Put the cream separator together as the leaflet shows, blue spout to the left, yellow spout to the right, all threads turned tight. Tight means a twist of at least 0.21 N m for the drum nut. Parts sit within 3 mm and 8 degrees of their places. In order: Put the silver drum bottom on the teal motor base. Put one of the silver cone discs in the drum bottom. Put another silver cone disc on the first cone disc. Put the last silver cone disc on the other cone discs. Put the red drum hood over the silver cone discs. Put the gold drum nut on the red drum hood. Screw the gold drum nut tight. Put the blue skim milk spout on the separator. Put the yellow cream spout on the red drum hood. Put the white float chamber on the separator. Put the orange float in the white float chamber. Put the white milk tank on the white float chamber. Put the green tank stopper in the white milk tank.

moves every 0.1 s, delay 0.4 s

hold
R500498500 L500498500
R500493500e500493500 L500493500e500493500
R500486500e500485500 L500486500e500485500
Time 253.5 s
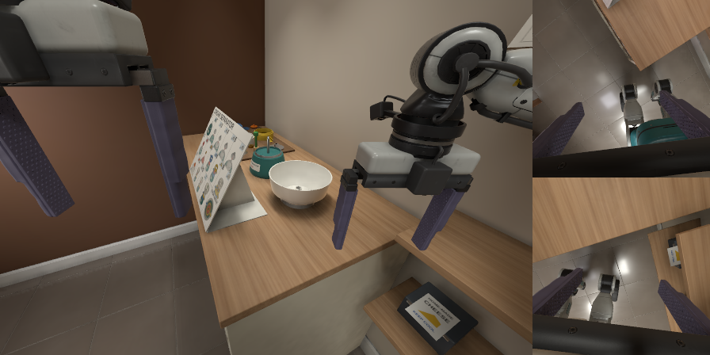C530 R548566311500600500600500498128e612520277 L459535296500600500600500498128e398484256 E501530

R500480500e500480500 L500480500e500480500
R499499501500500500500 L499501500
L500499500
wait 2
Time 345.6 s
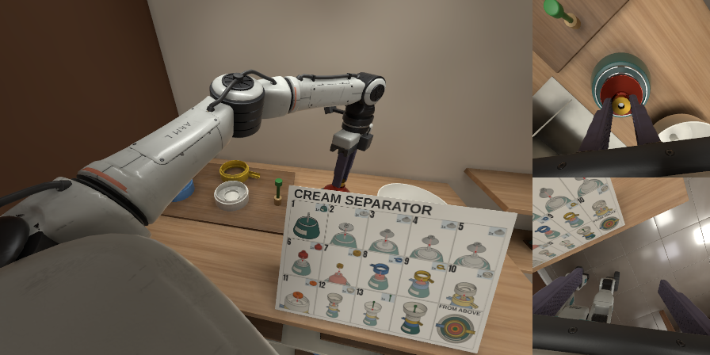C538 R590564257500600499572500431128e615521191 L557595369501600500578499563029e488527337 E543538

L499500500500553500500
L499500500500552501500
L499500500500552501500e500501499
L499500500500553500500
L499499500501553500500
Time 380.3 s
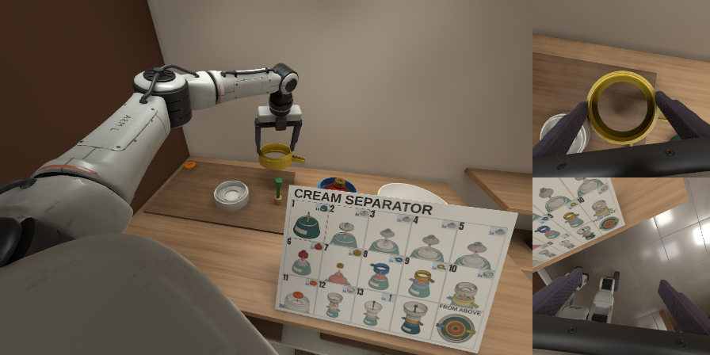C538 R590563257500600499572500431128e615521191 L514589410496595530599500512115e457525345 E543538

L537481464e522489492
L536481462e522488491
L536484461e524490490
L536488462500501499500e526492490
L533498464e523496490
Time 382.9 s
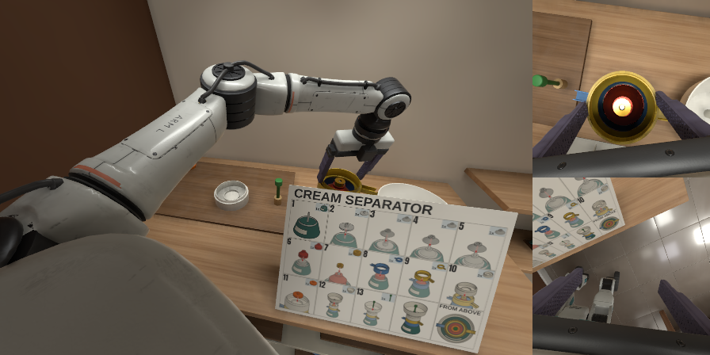C538 R590563257500600499572500431128e615521191 L556592370496595530599500511118e485523337 E543538

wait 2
L500490500499501500500e499492498
L498481500499502500500
L487476502498505500500
L474479505496508500500
L464486508494512500500
L457495508492515500500
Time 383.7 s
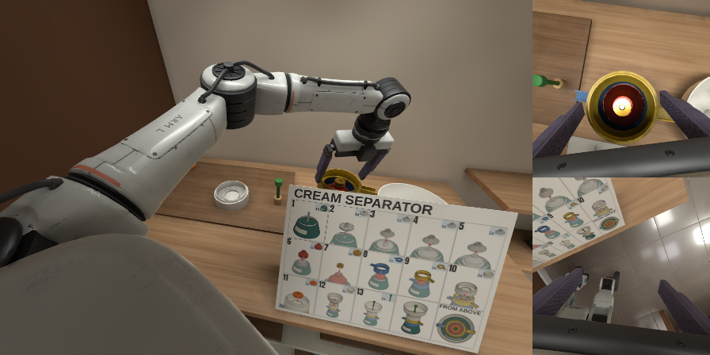C538 R590563257500600499572500431128e615521191 L556591370496596529599501511128e485522337 E543538

L452500509492516500500
L449504510492515501500e452505507
L447505510493513502500e455505503
L447506510493513503500e458507500
L446506510493513503500
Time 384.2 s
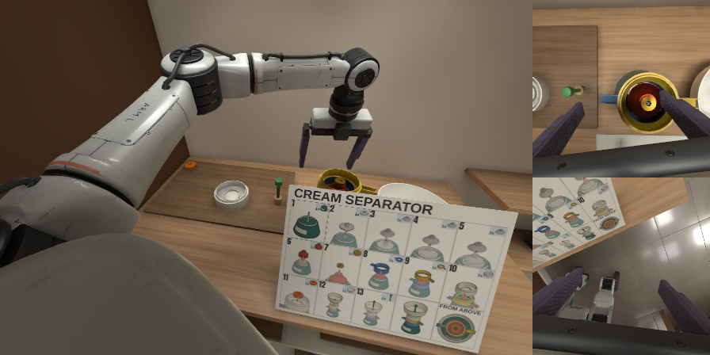C538 R590563257500600499572500431128e615521191 L541582373502598521600500492128e467519342 E543538

L446506510494513503500
L447507510494514503500
L447509510493514504500
L448513510493515505500
L450517510494516505500
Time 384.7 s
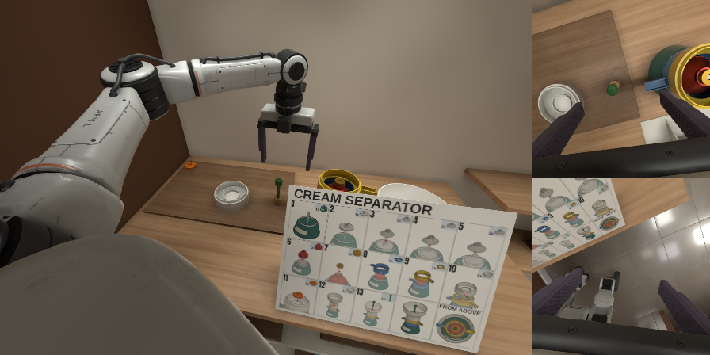C538 R590563257500600499572500431128e615521191 L512585379503600507594500465128e442523344 E543538

L455522509494516505500e487506496
L460527508494516505500
L468534506495514506500
L476539504496512506500
L486533503497510504500
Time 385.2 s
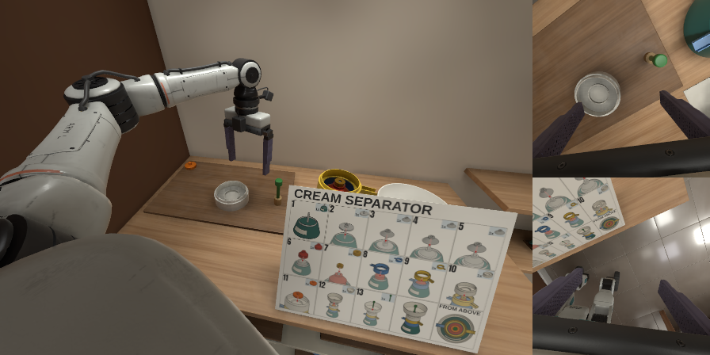C538 R590563257500600499572500431128e615521191 L481592385496600494578500438128e426530341 E543538

L494522501499507502500
L499511500500503501500
hold
hold
hold
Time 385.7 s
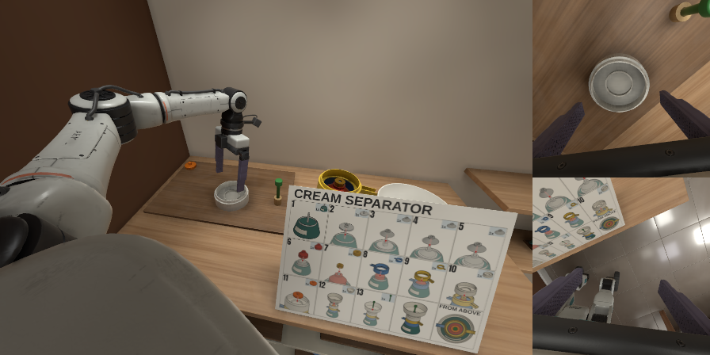C538 R590563257500600499572500431128e615521191 L468609388485598488562499422128e426534341 E543538

L500505500
L500511500
L500515501
L500516500
L500513500
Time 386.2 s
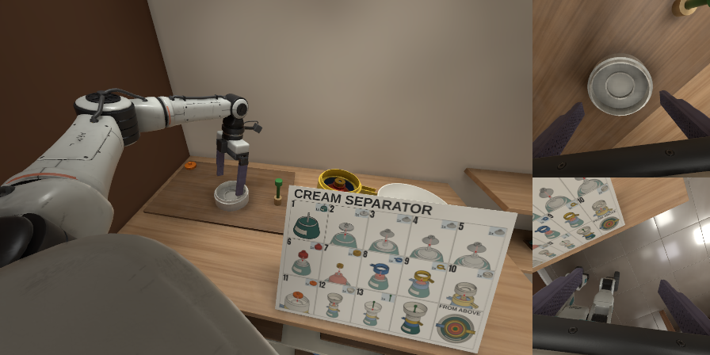C538 R590563257500600499572500431128e615521191 L467612388484598488560500420128e427535342 E543538

L500509500501499500473
L500505500
L500503500500500500500
hold
hold
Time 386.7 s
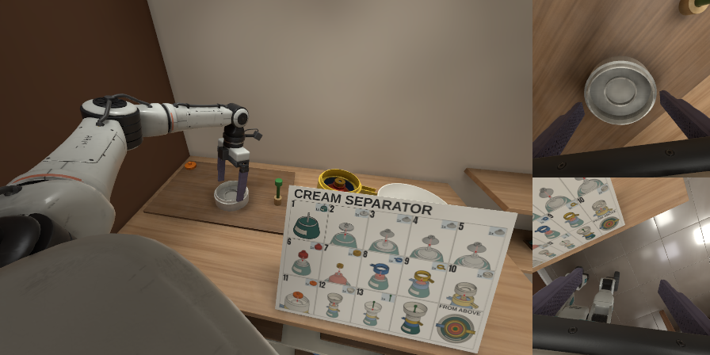C538 R590563257500600499572500431128e615521191 L467619388484598488560500420128e428537342 E543538

hold
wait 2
L500491500500501500500e499494499
L501480500500504500500e497490498
L505465500500513500500
L509454498500522500500
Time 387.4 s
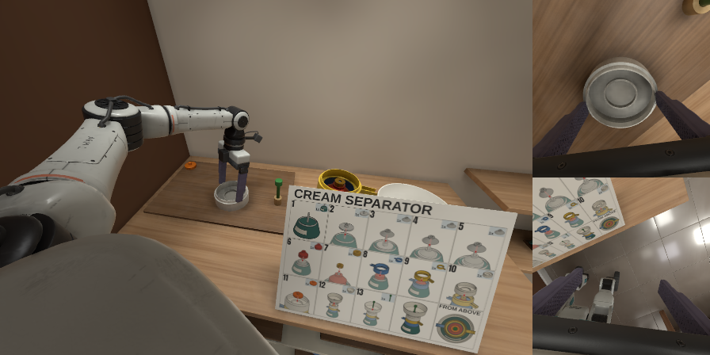C538 R590563257500600499572500431128e615521191 L467621388484598488561501421114e428538342 E543538

L519449497500527500500
L529451495499529500500
L537459493499531501500e522482504
L542467492500532501500e525483504
L548472491500532500500e529486504
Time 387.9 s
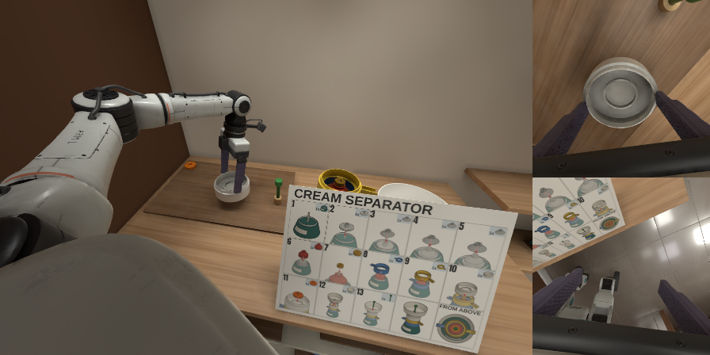C538 R590563257500600499572500431128e615521191 L470606388483598492544501410114e427533341 E543538

L552476490500531500500e534485503
L556480489500529500500
L558483488500528500500
L558484488500527499500
L557485489500527499500
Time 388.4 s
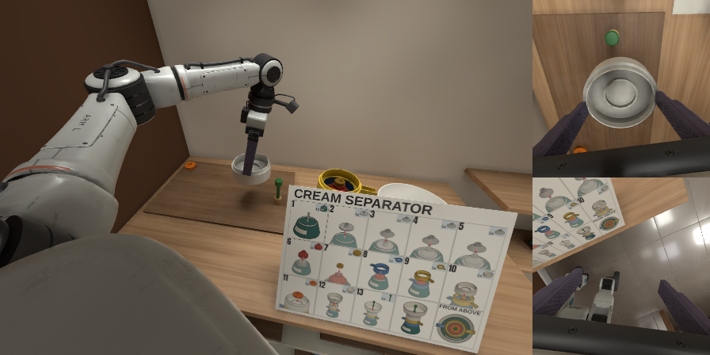C538 R590563257500600499572500431128e615521191 L490585384480598503486500401114e439524343 E543538

L557486489500529499500e542490492
L557488489501531499500e541492490
L552491489501532499500e536496490
L546497490500531500500e531498489
L542504492500527500500
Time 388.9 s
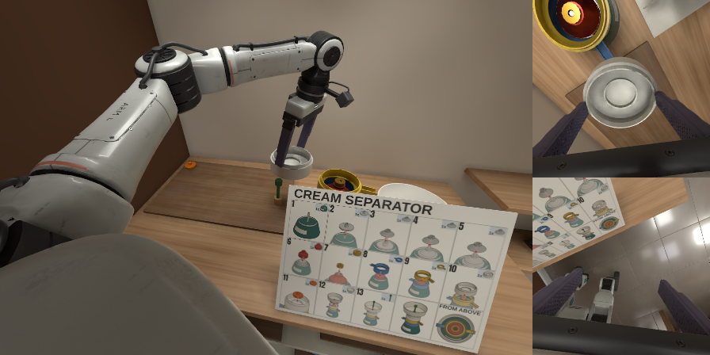C538 R590563257500600499572500431128e615521191 L522575377484598512437499423114e462518343 E543538

L539511493501522499500
L526516495501516499500
L512515497500511499500
L503509499
L500503500500501500500
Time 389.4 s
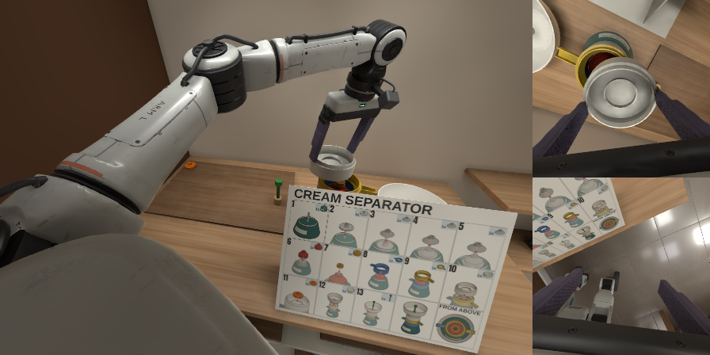C538 R590563257500600499572500431128e615521191 L549573371493598518405499470114e483516337 E543538

L500500500
hold
L500500500
L499505500
L499510500500500499500
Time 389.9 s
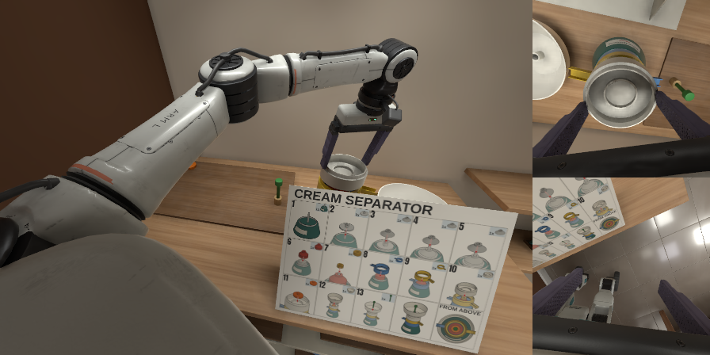C538 R590563257500600499572500431128e615521191 L557579370498598520401500487114e486520336 E543538

L499511500
L499509500500500500513
L500505500
L501502500
hold
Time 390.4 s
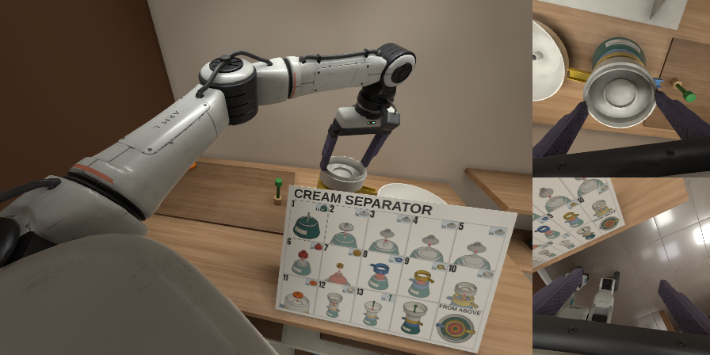C538 R590563257500600499572500431128e615521191 L556581370498598520401501487114e485521337 E543538

L500500500
hold
hold
hold
hold
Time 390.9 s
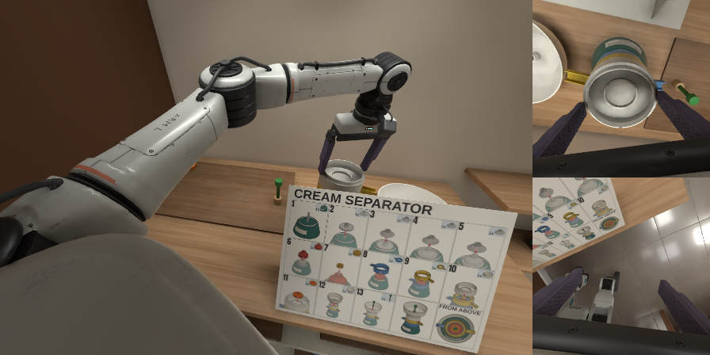C538 R590563257500600499572500431128e615521191 L556584370498598520401501487128e485522337 E543538

L500491500
L498480501500500500460
L491470504501498500460
L480467510503496501460e486481500
L466476518504495501500
L455489523505494501500
L450501526504493501460
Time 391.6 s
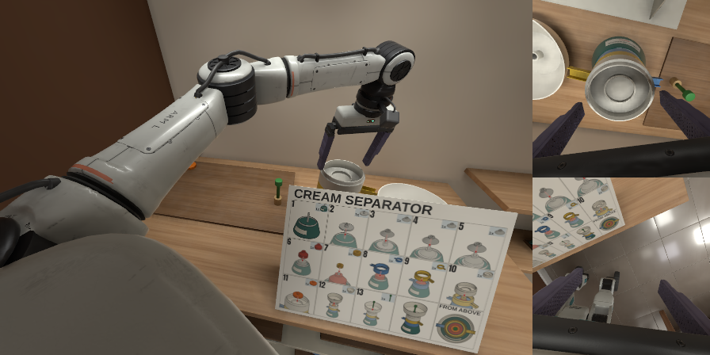C538 R590563257500600499572500431128e615521191 L556578370498598520401501487127e485521337 E543538

L450508526504494502460
L451512525504495502467e460504507
L452514524503495501500e461505505
L452515524503495501500e464508504
L452517524503495502500e466510502
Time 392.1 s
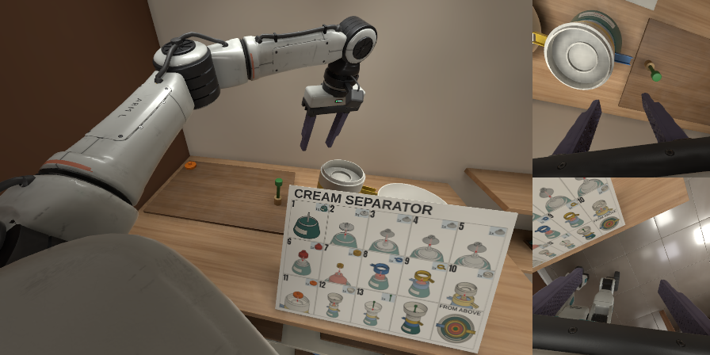C538 R590563257500600499572500431128e615521191 L534570382494596528403501476058e469516341 E543538

L453516524503496502500e467511500
L452516524503496502500e467511498
L452516524503496501500e469510497
L452515524503495501500
L452515524503495502500
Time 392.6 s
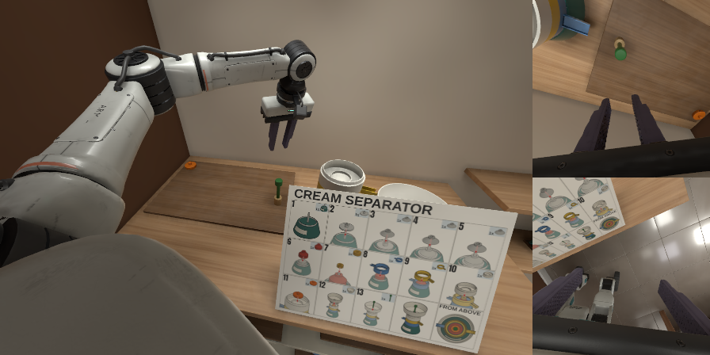C538 R590563257500600499572500431128e615521191 L508579395489594533405501467036e448520344 E543538

L452516524503495502500
L452516524504496502500
L452516524504496502500
L452515524503495502500
L452515524503495502500e486505494
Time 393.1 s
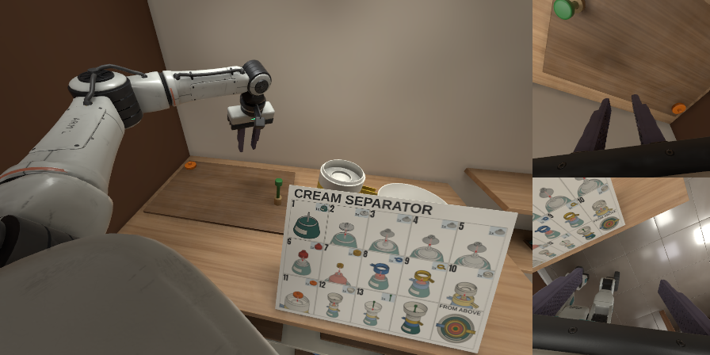C538 R590563257500600499572500431128e615521191 L481587409484591537409500459036e431526342 E543538

L452516524503496501500
L453515524504496501500
L452515523504496502500
L452515524503496502500
L452516524503495502500
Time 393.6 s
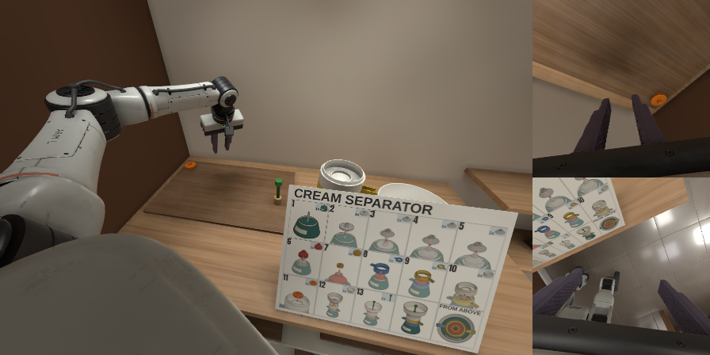C538 R590563257500600499572500431128e615521191 L454596422477588541412500452036e421531339 E543538

L453516523504495502500
L457518522504496502500
L462520519503496502500
L475519513502497502500
L488516507502498501500
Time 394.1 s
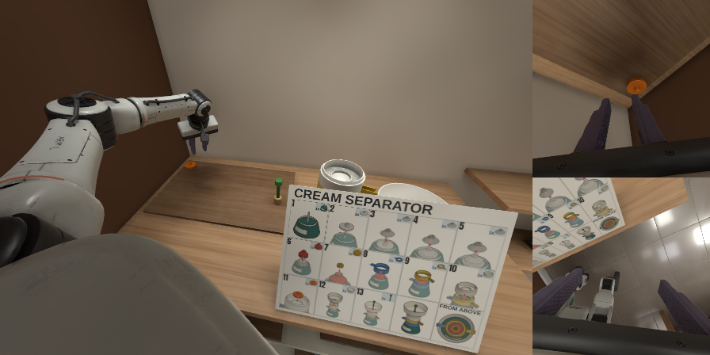C538 R590563257500600499572500431128e615521191 L427605436471585543417500444036e418535338 E543538

L497509503
Le503498502
hold
hold
L500501500
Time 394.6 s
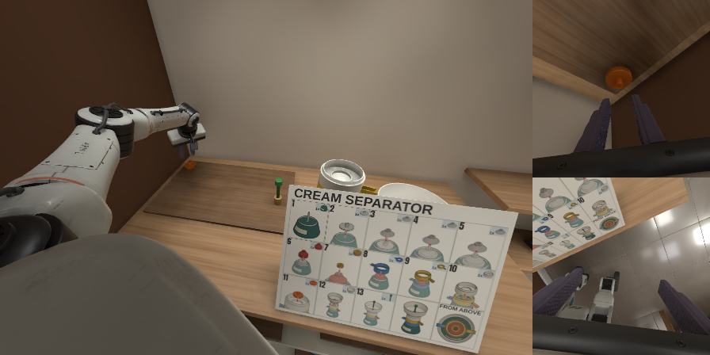C538 R590563257500600499572500431128e615521191 L412615443466583545420500439036e423541340 E543538

hold
L500503500
L500509500500500501500
L501515501
L501518501
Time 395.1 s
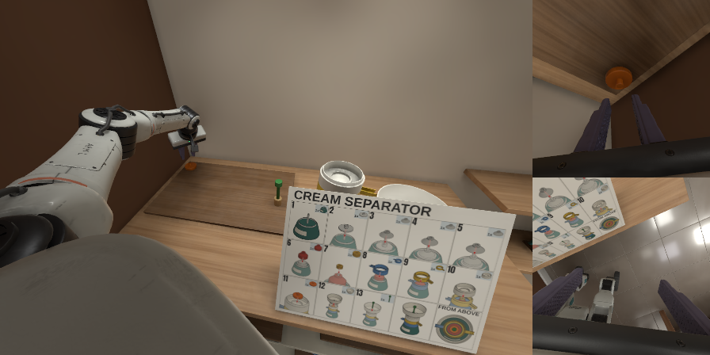C538 R590564257500600499572500431128e615521191 L412616443466583545420500440036e424541341 E543538

L500517501
L500513500
L499508500500500500464
L500504500
hold
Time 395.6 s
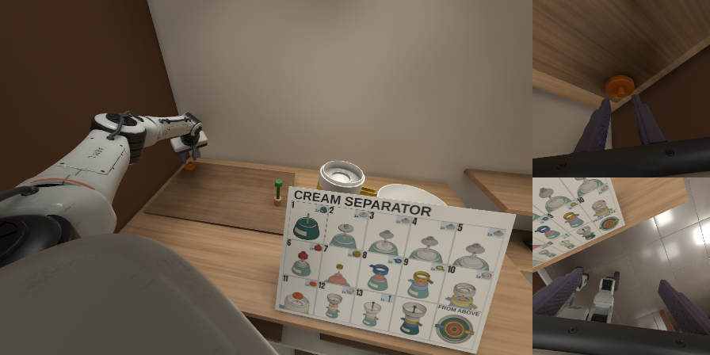C538 R590564257500600499572500431128e615521191 L413623443465582545420500440036e427544341 E543538

L500500500
hold
hold
hold
hold
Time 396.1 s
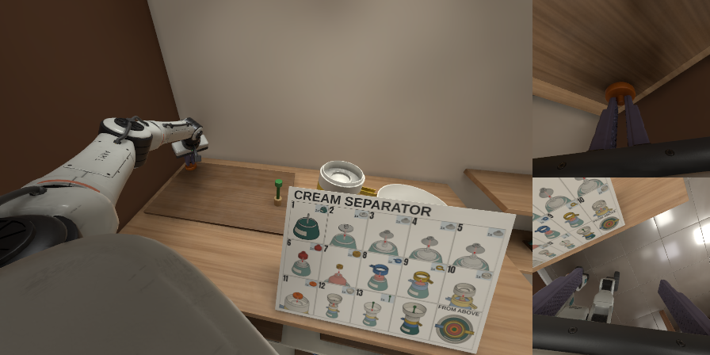C538 R590564257500600499572500431128e615521191 L413626443466582545420500440012e429547342 E543538

L501491500
L503480498500501500500
L514471492500503500500
L527468486500505500500
L538470482500507500500
L544475479499508500500
L546480477499508500500
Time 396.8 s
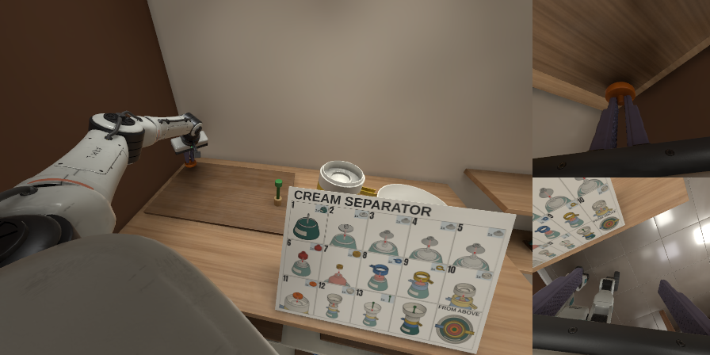C538 R590564257500600499572500431128e615521191 L414620443466582546420500440012e426544341 E543538

L547483476499507500500
Re499500500 L548484476499506500500e500492499
L548484476499506500500
L548483476499507500500
L548484476499507500500
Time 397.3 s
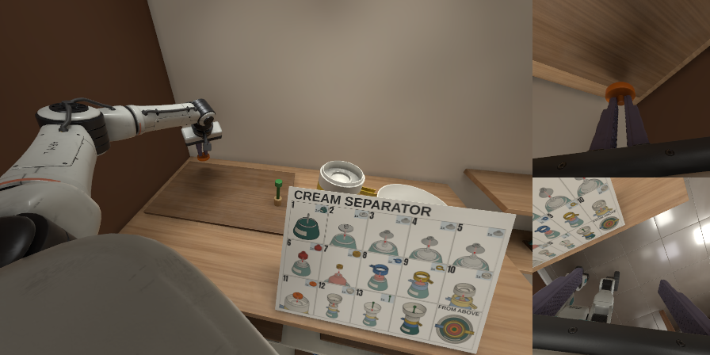C538 R590564257500600499572500431128e615521191 L436606432473582550412500452012e414537336 E543538

L548484476500506500500
L548483476500506500500
L549483476499507499500e518487507
L548484476499507499500
L547484476500507500500
